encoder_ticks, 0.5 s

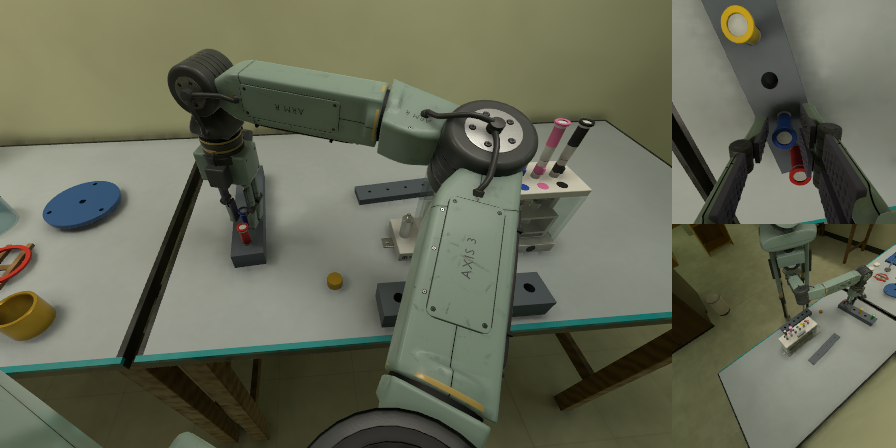R joints 2 107 -82 101 -72 94 86, 534 380 70, 0 0 -100, 27 -96 0, 31. Torso joints 611. Base. Head 26 46. Camera 228 35 482, 62 30 -72, 44 -90 0
2073,3269,1111,3203,1233,3114,3021,31,611,0,0,2048,2344,2572

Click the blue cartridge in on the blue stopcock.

2073,3263,1103,3208,1226,3107,3023,10,611,0,0,2048,2344,2572
